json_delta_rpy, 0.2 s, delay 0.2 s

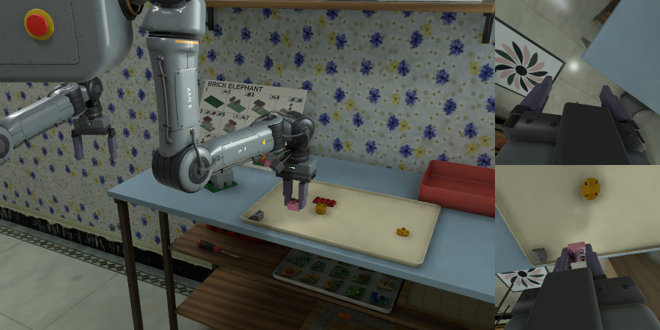R 284 -477 72, 0 -1 -100, -40 -92 1, 30. L 446 126 131, 0 0 -100, 0 -100 0, 94. Base. Camera -807 -444 626, 92 8 -38, 8 -100 -1

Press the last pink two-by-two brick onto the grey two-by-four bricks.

{"right": {"position": {"x": 27.9, "y": 32.4, "z": 7.1}, "rotation": {"roll": -0.2, "pitch": 0.1, "yaw": -2.8}, "grip": 0.00}}
